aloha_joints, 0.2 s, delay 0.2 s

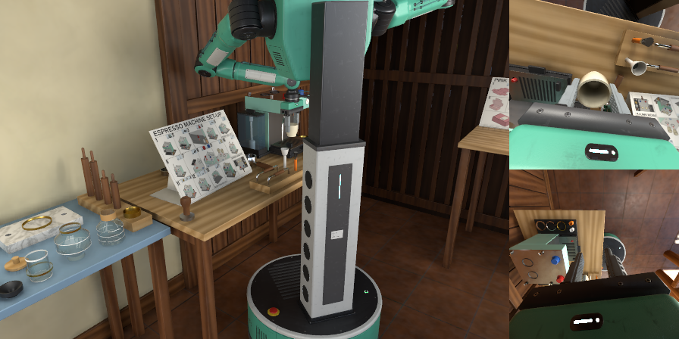R joints 127 71 -118 123 -77 90 -87, 455 -359 507, 0 0 -100, -70 -71 0, 40. L joints 65 14 -113 121 54 -80 -30, 289 -5 179, 0 0 -100, -57 82 0, 53. Torso joints 814. Base. Camera -1309 604 628, 90 -25 -35, -27 -96 -2
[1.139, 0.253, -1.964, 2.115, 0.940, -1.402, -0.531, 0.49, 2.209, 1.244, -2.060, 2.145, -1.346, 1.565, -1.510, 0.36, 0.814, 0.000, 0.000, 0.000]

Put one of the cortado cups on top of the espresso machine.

[1.301, 0.324, -1.816, 2.210, 1.163, -1.473, -0.596, 0.40, 2.209, 1.245, -2.060, 2.146, -1.347, 1.564, -1.510, 0.36, 0.815, 0.000, 0.000, 0.000]
